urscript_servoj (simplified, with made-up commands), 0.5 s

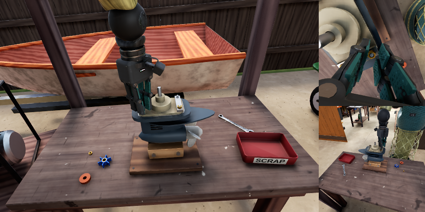R joints 141 -11 -1 116 21 -26 108, 656 -168 260, 0 0 -100, -85 52 0, 19. Torso joints 703. Base. Camera 236 -331 553, 80 20 -56, 20 -98 -7
servoj([2.4660, -0.1892, -0.0223, 2.0312, 0.3752, -0.4589, 1.8830])
rq_move(212)
set_torso([0.703])
set_base([0.000, 0.000, 0.0000])

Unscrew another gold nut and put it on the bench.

servoj([2.4537, -0.2529, -0.0697, 2.0288, 0.5447, -0.4831, 2.1127])
rq_move(255)
set_base([0.000, 0.000, -0.0002])
